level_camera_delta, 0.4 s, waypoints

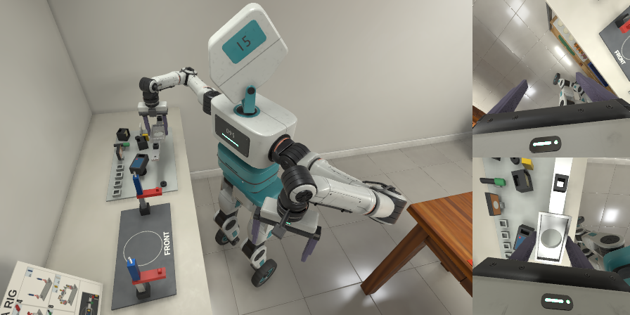R -365 774 1031, 0 100 1, 99 0 15, 72. L 146 640 349, 0 100 0, -94 0 35, 128. Base. Camera 989, 3 67 74, 100 -4 0

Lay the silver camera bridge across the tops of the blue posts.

R531452359499505500490 L500500500 B500500500
